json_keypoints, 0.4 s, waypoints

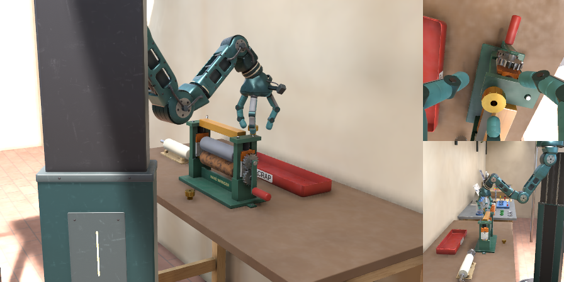R 360 -382 241, 0 0 -100, -25 97 0, 70, tips 0 -42 153, 37 22 153, -39 22 153. Base. Camera -1206 -201 574, 97 -3 -24, -3 -100 1
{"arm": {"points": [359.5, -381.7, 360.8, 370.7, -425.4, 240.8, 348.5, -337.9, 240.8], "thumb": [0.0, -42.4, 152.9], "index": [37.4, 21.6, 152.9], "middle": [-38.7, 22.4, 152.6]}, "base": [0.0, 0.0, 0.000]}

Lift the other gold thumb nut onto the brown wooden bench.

{"arm": {"points": [364.8, -376.7, 360.3, 355.5, -413.0, 240.2, 374.9, -340.0, 240.4], "thumb": [0.0, -34.1, 152.9], "index": [31.2, 17.9, 152.9], "middle": [-33.6, 18.7, 152.6]}, "base": [0.1, 0.0, 0.001]}
